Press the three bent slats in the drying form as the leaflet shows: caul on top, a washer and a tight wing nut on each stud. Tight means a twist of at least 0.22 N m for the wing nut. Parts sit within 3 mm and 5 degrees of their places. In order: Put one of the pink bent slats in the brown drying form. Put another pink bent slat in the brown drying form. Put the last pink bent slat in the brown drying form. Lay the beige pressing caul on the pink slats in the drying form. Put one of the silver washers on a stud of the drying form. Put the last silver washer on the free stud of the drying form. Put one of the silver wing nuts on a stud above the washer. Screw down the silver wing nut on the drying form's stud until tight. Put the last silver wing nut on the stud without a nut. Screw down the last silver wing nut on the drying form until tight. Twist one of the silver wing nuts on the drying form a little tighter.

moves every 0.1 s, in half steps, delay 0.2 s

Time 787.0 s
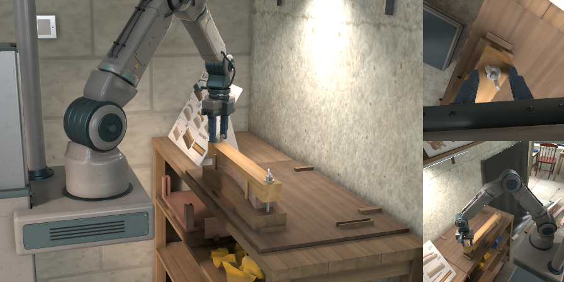C515 R510618678499600500562501579054e478506617

R500500500500430500500
R500500498500396500500
R500500498500382502500
R500490500500406502500
R500472502500450500500
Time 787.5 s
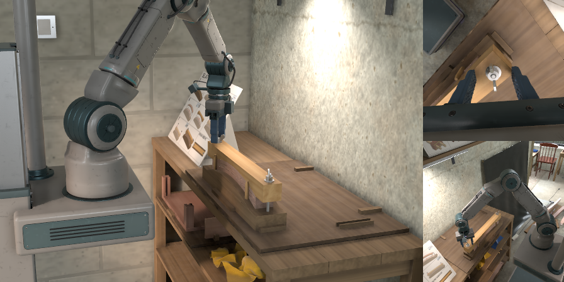C515 R509618678499600500526501597054e481507615

R504458486500480500503e498482470
R511454460500482500500
R525466428500474500493
R533482409500468500500
R534494399500462500500
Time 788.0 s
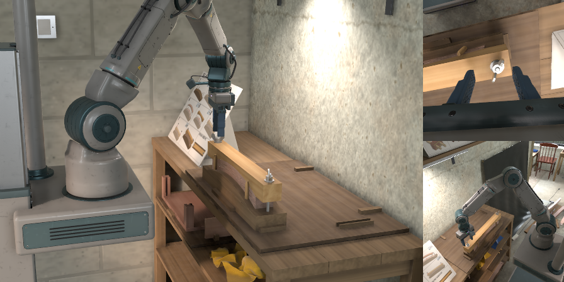C515 R510612675499600499478501598057e483504608

R536500395498460500500
R534500395498460500496
R534500395498460502500
R534498395500460502500
R536500393500460500500
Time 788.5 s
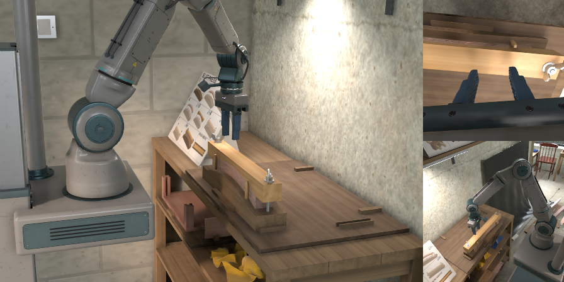C515 R519609651500600499448501586046e481498592

R534498393500460500496
R534500395500460500500
R536500395498460500500e495496446
R534500395498460500500
R534498395498460500496
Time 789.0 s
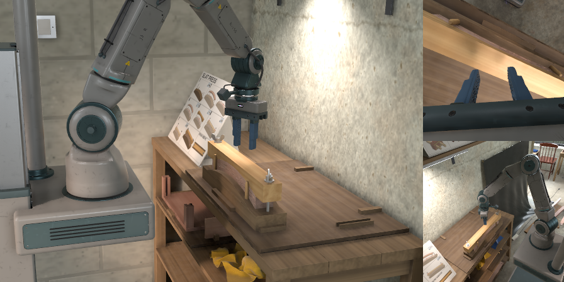C515 R528609624499600500422500563042e479495578

R534498397500460500500
R532500399500462500500
R531504408500466500500
R525506426498472500500
R517508448498480500500
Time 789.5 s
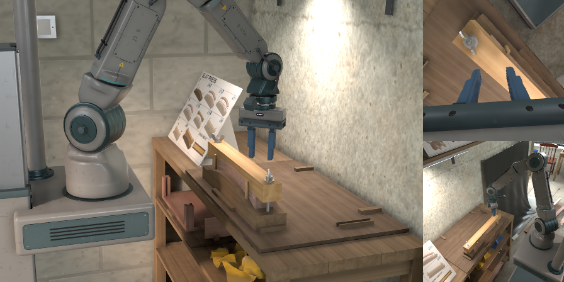C515 R536609599499600499405500533038e478494566

R512506470500488500503
hold
R500502498500498500495
hold
hold
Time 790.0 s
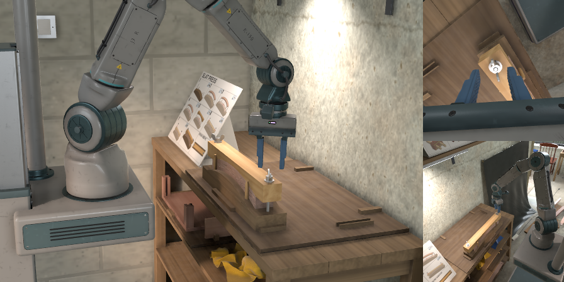C515 R541610587499600500402499517041e479496560

hold
hold
R500502502500506500500
R500504502500512500500
R500506502500518500500
R498510504500520500500
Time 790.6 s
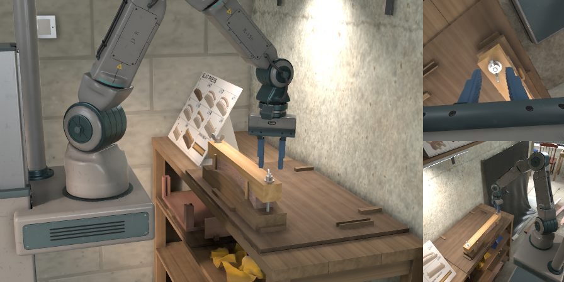C515 R540611587499600499402500518036e479496560

R498518504500518500500
R498526504500514500500
R500530500
R500526500
R500516500
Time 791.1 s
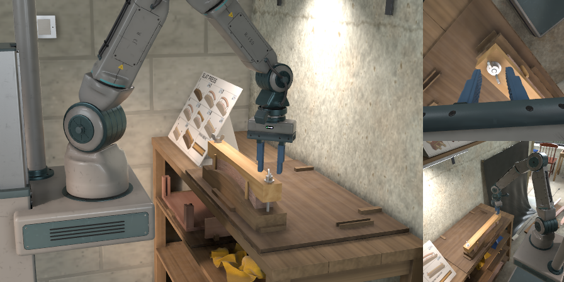C515 R540614588499600499405499532036e482497562

hold
hold
R500500500500500500464
hold
hold
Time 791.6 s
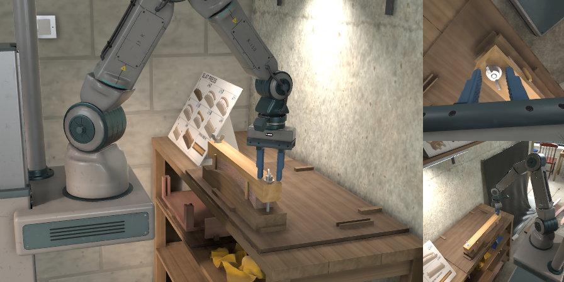C515 R540618588499600499406499533036e484498562

hold
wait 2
R502500498500546498500
R502500498500590498500
R502500498500616498500
R502500500500618500500e496496524
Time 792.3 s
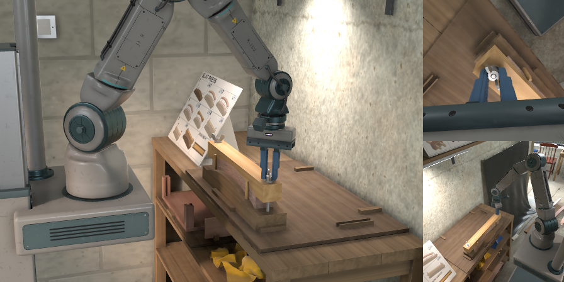C515 R540618588499600499414500550015e484497564

R502500500500618500500
R502500500500616498500
R502500498498618498500
R500500498498614498500
R500500500500588500500
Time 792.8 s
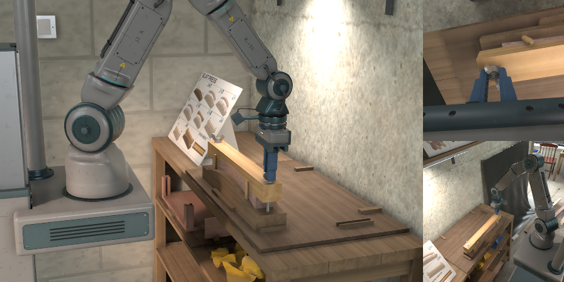C515 R540618588499600500486500599015e483497569

R502500500500560500500
R500500500500500500500
hold
hold
hold
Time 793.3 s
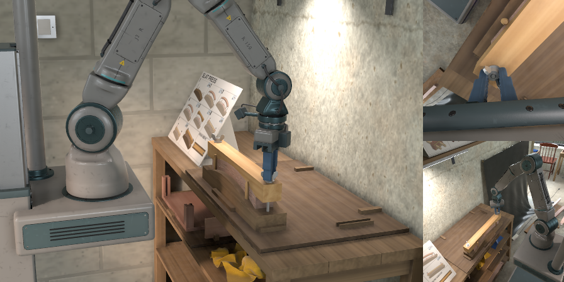C515 R540618588499600500543501590016e482496574

hold
R500500500500500500521
hold
hold
hold
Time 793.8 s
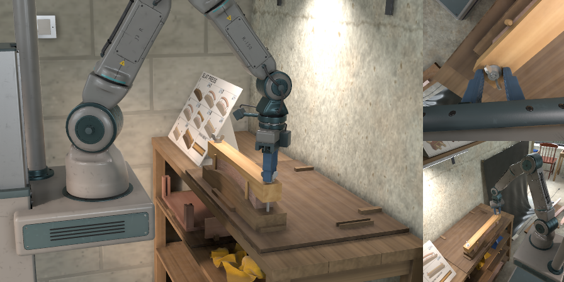C515 R540618588499600500538501593036e482496573

hold
R500488500
R500470500500500500504
R498448500500500496500
R494432498502502488507
R490430498504502478500
R484440498506502470507
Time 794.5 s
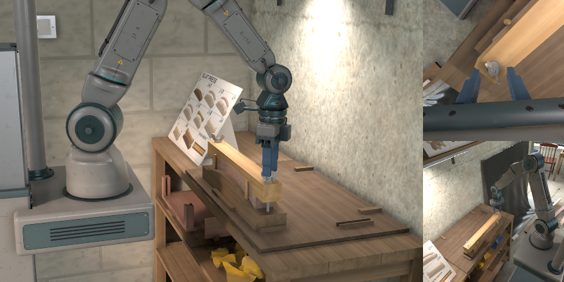C515 R540613588500600500538500593040e478494573

R482450498507502466500
R482454496507502464507
R484456496505500462500
R484456498505500462506
R484456498505498464500
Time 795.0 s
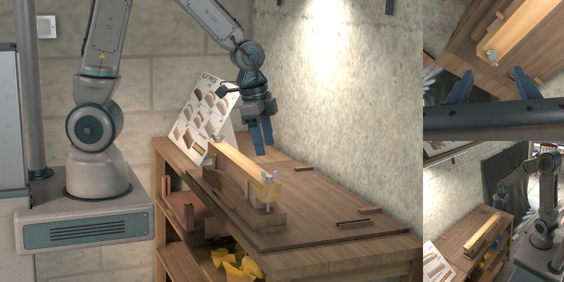C515 R537598587525597504538486592061e455487573

R484458498504498468503
R486468498502498474500
R490478500502498482500
R496488498502498490500
hold
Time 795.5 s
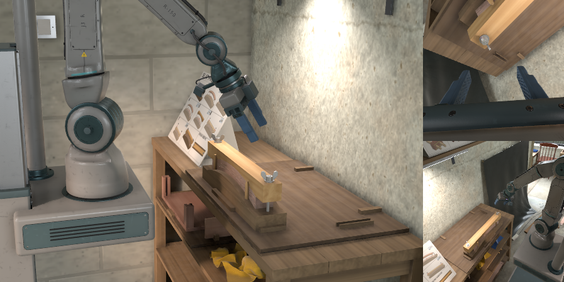C515 R533588587552585508531473591070e433486575

hold
R500500502
hold
hold
hold
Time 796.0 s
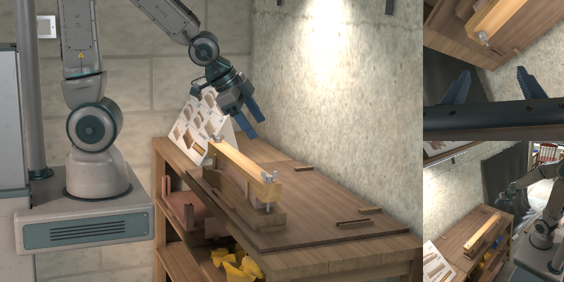C515 R532587587556583509529471591070e430486574

hold
hold
hold
hold
hold
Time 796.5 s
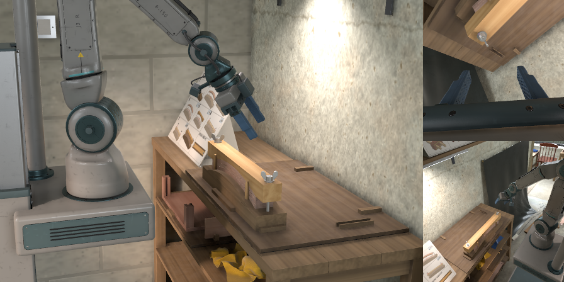C515 R532587587556583509529471591070e430486574

hold
hold
hold
hold
hold
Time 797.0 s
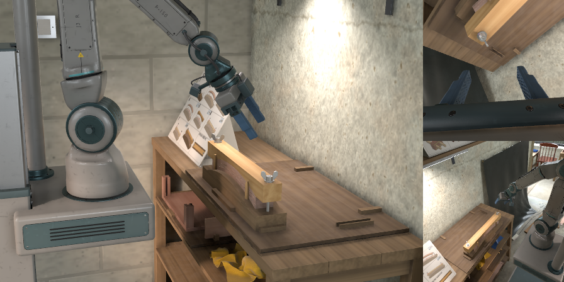C515 R532587587556583509529471591070e430486574

done
